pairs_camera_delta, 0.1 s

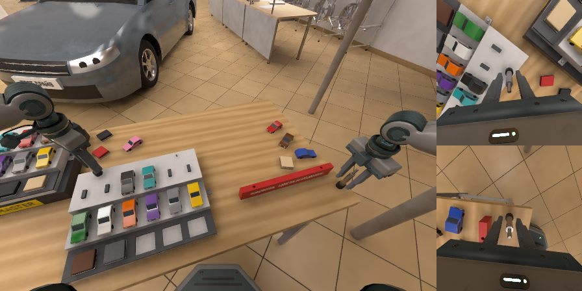R 466 127 622, 0 67 74, 26 72 -64, 38. L -431 71 581, 0 67 75, -88 -35 32, 38. Base. Head 0 48. Camera 595, 0 -67 -74

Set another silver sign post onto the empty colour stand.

R: position x=+0 y=+0 z=+0 rotation rx=-0.1 ry=+0.0 rz=+0.0 grip=-38 | L: position x=+0 y=+0 z=+0 | base forward=+0 left=+0 turn_left=+0.0 | head pan=-0.2 tilt=+0.0
